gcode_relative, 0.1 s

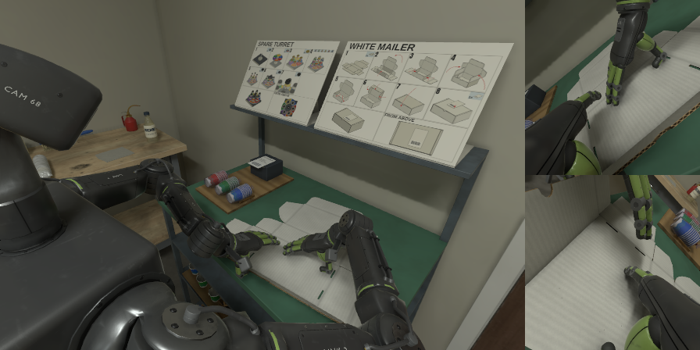R 531 -177 876, 2 -6 -100, 4 100 -6, 96, tips 16 19 106, 26 140 100, 3 153 102, -17 145 98, -37 122 87. L 405 -49 922, 13 -3 -99, -98 14 -13, 96, tips 17 -15 108, 26 -140 100, 4 -150 106, -17 -142 101, -38 -121 87. Base. Camera -3 -370 1501, 72 50 -48, 57 -82 -1

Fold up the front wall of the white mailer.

T1 G91 G1 X0.0 Y0.0 Z0.0 A0.0 B0.0 C0.0 S95.9
T2 G91 G1 X16.9 Y2.5 Z4.0 A-0.2 B-1.3 C-0.1 S96.0
